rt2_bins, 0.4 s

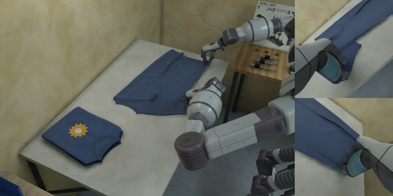R 644 -462 830, 1 0 -100, 100 -7 1, 0, tips 20 47 154, 28 64 155, 6 61 154. L 572 19 836, 0 0 -100, -97 23 0, 26, tips 22 -35 153, 30 -81 154, 6 -82 155. Base. Camera 253 1228 1989, 34 -67 -66, -90 -44 -1

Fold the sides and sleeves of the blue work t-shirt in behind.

0 128 128 128 128 128 128 255 128 128 128 128 128 128 128 128 128 128 128 122 128 128 128 199 128 128 128 128 128 128 128 128 128 128 128 128
